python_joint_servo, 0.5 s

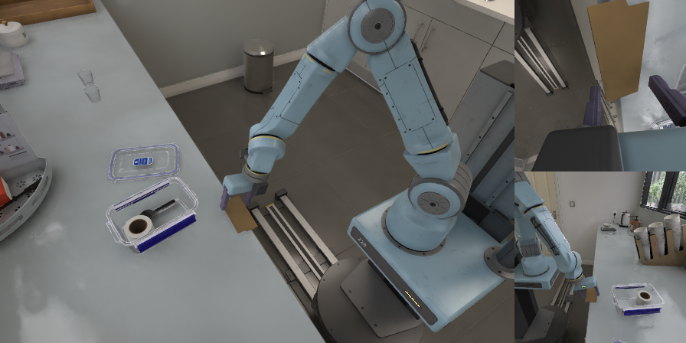R joints 64 32 29 124 -23 16 -116, 428 -269 10, 30 -1 -96, 96 1 30, 63. Torso joints 521. Camera 682 217 714, -35 -59 -73, -87 49 2
arm.servo_j([1.111, 0.567, 0.509, 2.169, -0.408, 0.276, -2.027])
arm.gripper.move(0.063)
torso.move(0.521)

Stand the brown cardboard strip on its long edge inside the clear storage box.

arm.servo_j([1.406, 0.682, 0.711, 2.332, -0.359, -0.249, -1.991])
